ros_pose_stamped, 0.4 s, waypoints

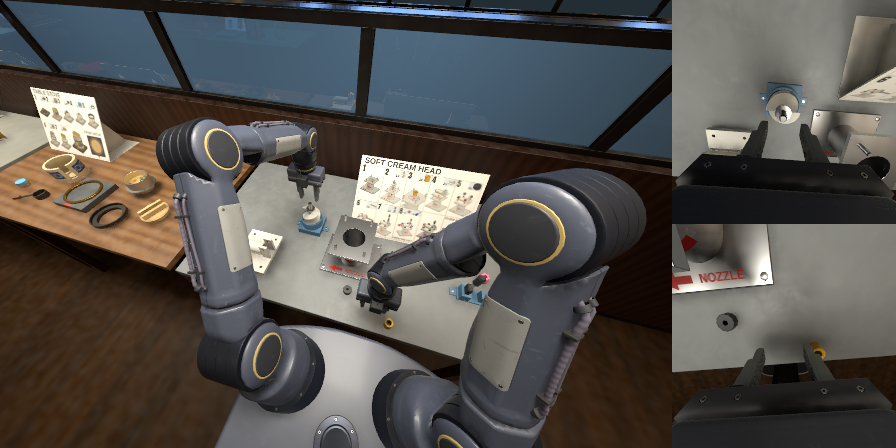R 281 -25 65, 0 0 -100, 0 -100 0, 55. L 553 270 180, 0 0 -100, 0 -100 0, 45. Base. Camera 45 22 743, 58 17 -79, 28 -96 0
right_pose: {position: {x: 0.2810, y: -0.0250, z: 0.0648}, orientation: {x: -1.000, y: 0.001, z: 0.000, w: 0.001}}
right_gripper: {position: 0.0546}
left_pose: {position: {x: 0.5526, y: 0.2705, z: 0.1801}, orientation: {x: 1.000, y: 0.000, z: -0.001, w: 0.000}}
left_gripper: {position: 0.0451}
base: {forward: 0.0000, left: 0.0000, turn_left: 0.000}

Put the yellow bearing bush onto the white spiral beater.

right_pose: {position: {x: 0.2629, y: -0.0667, z: 0.0722}, orientation: {x: -1.000, y: 0.000, z: 0.001, w: 0.000}}
left_pose: {position: {x: 0.5537, y: 0.2723, z: 0.1367}, orientation: {x: 1.000, y: 0.009, z: -0.001, w: 0.001}}
base: {forward: -0.0003, left: -0.0002, turn_left: 0.000}
